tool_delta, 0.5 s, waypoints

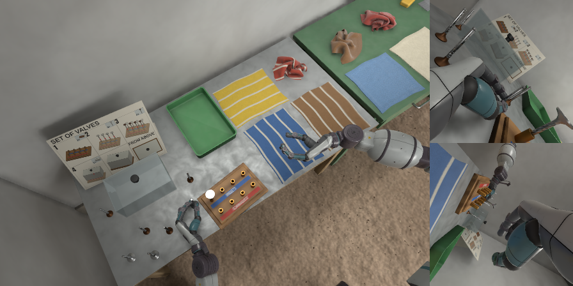R 234 1093 502, -90 1 44, -44 0 -90, 41, tips 21 27 153, 30 88 155, 6 89 154. L -174 1226 272, 24 13 96, 97 -1 -24, 2, tips 22 -46 152, 30 -68 154, 6 -69 154. Base. Camera 1268, -6 91 42, 100 6 0

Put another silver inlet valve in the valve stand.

R500500500500500500501t500500500 L628512491495466559498t502480493i499514494m500507497
